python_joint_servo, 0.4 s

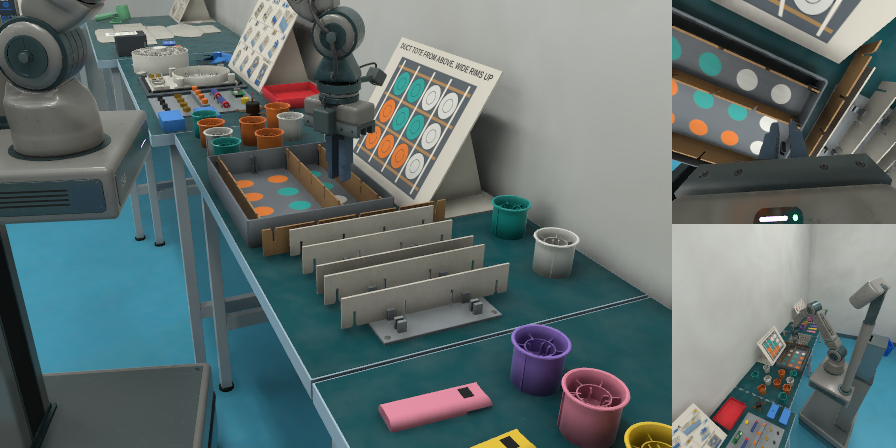R joints 6 34 -8 110 8 36 -63, 530 -108 853, 0 0 -100, 69 -73 0, 13. Torso joints 493. Base. Camera 423 -1113 1236, 9 90 -43, 99 -10 -1
arm.servo_j([0.112, 0.600, -0.144, 1.914, 0.134, 0.635, -1.097])
arm.gripper.move(0.013)
torso.move(0.493)
base.move(0.000, 0.000, 0.000)

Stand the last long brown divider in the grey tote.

arm.servo_j([0.117, 0.646, -0.224, 1.840, 0.214, 0.678, -0.908])
